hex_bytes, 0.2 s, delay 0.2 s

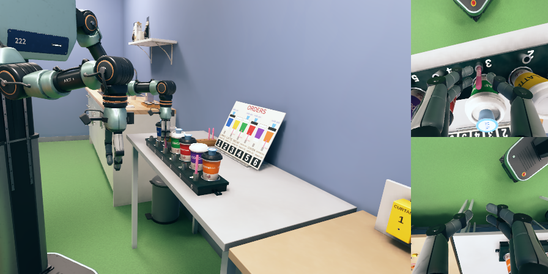R -220 256 686, 0 100 0, -47 0 89, 24, tips 0 -21 146, 12 20 146, -12 20 147. L -175 335 1288, 0 100 0, -22 0 98, 24, tips 0 21 146, 12 -20 146, -12 -20 147. Base. Camera 459, 2 24 97, 100 -7 0

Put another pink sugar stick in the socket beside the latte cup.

800800800800800800D018008008008008008008008008007FE801712800800800CED800800800800800800800800800800800800
